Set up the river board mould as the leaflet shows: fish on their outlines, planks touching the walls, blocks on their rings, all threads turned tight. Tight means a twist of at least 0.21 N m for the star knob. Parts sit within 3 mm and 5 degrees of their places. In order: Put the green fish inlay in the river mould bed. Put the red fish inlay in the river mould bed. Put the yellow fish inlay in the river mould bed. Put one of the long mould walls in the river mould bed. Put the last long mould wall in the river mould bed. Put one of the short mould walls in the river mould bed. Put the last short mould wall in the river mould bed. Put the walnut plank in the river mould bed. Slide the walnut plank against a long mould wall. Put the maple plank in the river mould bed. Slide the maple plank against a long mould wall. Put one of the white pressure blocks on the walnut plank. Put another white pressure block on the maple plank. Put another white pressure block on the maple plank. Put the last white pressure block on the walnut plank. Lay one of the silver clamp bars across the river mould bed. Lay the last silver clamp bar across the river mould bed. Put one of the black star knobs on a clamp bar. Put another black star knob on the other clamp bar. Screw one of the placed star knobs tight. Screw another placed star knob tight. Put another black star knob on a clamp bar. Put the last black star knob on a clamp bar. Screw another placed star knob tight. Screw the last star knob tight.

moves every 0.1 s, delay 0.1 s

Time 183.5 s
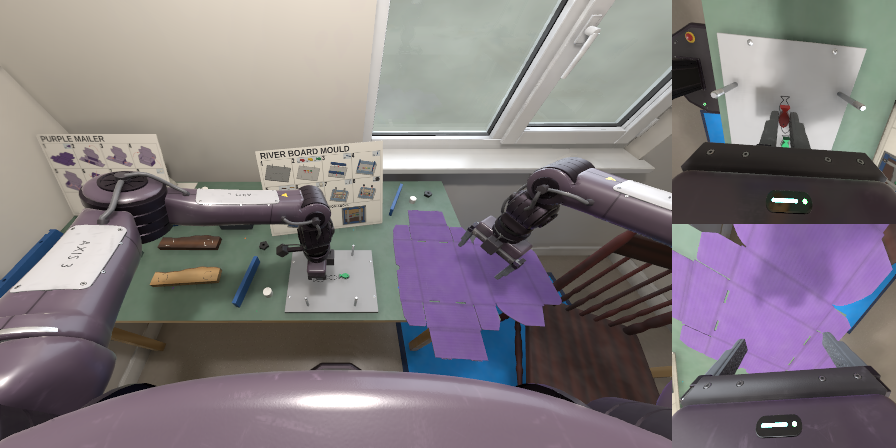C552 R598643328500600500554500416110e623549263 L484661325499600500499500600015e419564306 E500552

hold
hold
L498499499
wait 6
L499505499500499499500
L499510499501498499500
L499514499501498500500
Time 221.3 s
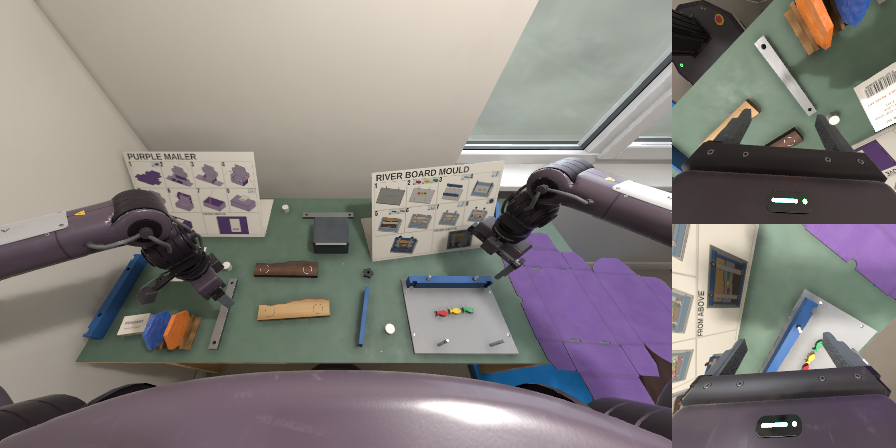C552 R598643329500600500554500416110e623549264 L415643305501600500422500563092e368550251 E500552

L438500504500483500500
L438500504500483501500
L439499504500483501500
L439500504500483501500
L440503503500483501500
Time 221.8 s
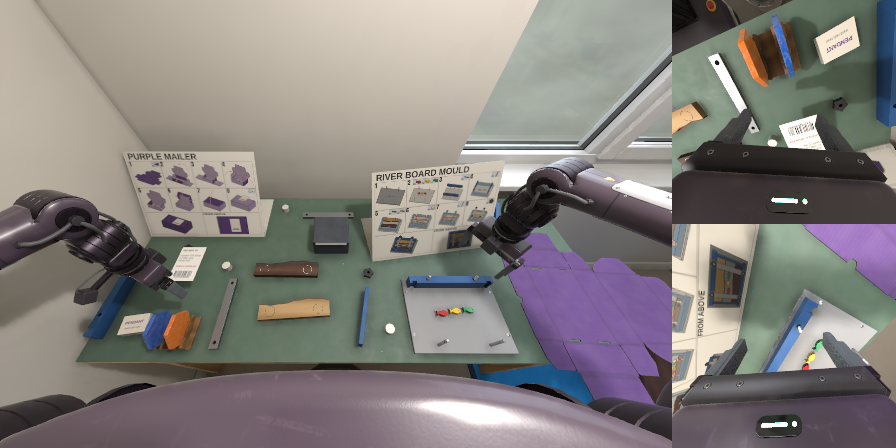C552 R598643329500600500554500416110e623549264 L381643307501600500406501535092e366553238 E500552

L439506504500483501500
L442516504500484500500
L446525503501486500500
L456527502501488501500
L468524502500491501500
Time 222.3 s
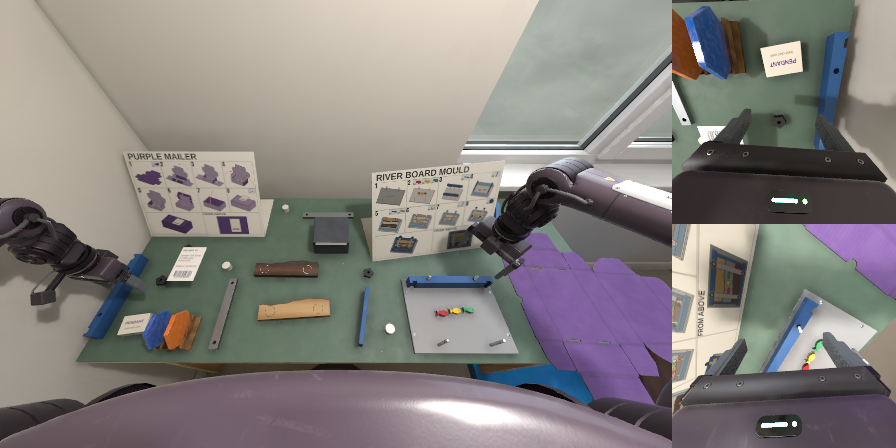C552 R598643329500600500554500416110e624549264 L349652309501600500400501505092e367553245 E500552

L483516502500495501500
L493508501
L498502500501499501500
hold
hold
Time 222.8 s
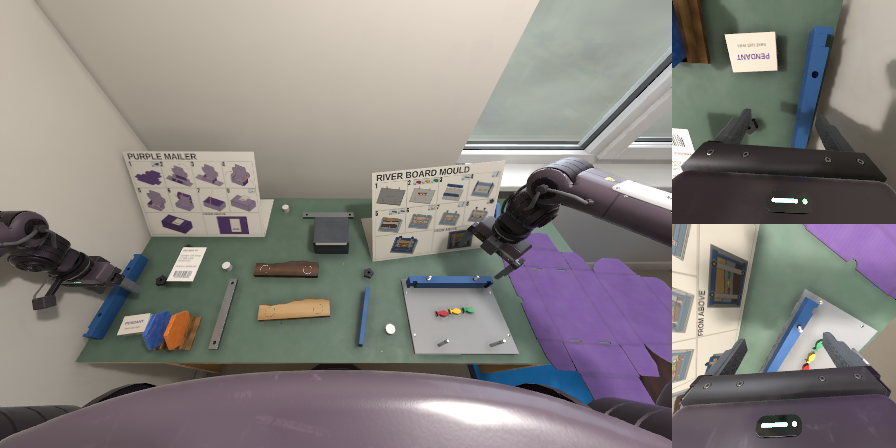C552 R598643328500600500554500416110e624549264 L342658310500600500400500498092e368554249 E500552

hold
hold
hold
L502499499
L503499499
hold
